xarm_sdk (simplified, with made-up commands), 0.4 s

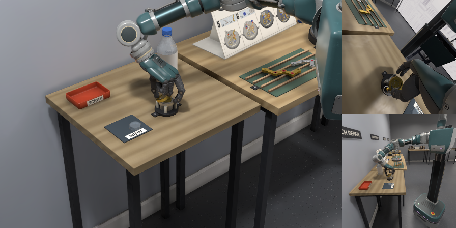R 494 -287 51, -2 0 -100, -97 24 1, 46, tips 15 17 124, 24 78 125, 6 78 125, -10 40 65, -22 39 59. Base. Camera 275 1134 946, 12 -82 -56, -99 -14 -1
arm.set_servo_cartesian([494.1, -287.0, 50.6, 179.2, -0.4, -104.1])
arm.set_gripper_position(411)
arm.move_thumb(14.7, 16.7, 124.2)
arm.move_index(23.8, 78.1, 125.1)
arm.move_middle(6.4, 78.0, 124.9)
arm.move_ring(-10.2, 40.2, 65.3)
arm.move_little(-21.6, 39.0, 59.4)
base.move(0.0, 0.0, 0.0)

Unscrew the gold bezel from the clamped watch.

arm.set_servo_cartesian([494.1, -287.4, 49.2, 179.7, -0.7, -122.6])
arm.set_gripper_position(485)
arm.move_thumb(14.7, 11.5, 124.1)
arm.move_index(23.8, 80.7, 125.0)
arm.move_middle(6.4, 80.7, 124.9)
arm.move_ring(-10.3, 40.2, 65.5)
arm.move_little(-21.3, 39.1, 59.6)
base.move(0.1, 0.0, 0.0)
